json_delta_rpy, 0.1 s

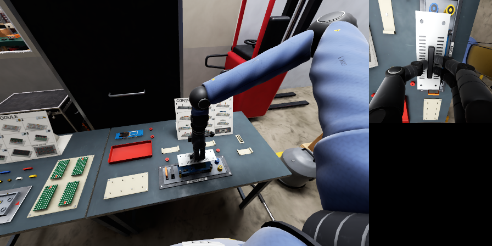R 547 -174 135, -3 0 -100, -100 1 3, 9, tips 0 -16 176, 15 15 178, -15 15 178. Base. Head -12 43. Camera 139 -23 779, 71 -14 -69, -20 -98 0

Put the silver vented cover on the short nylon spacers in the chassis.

{"arm": {"position": {"x": -3.1, "y": 1.8, "z": -0.9}, "grip": 0.00}}
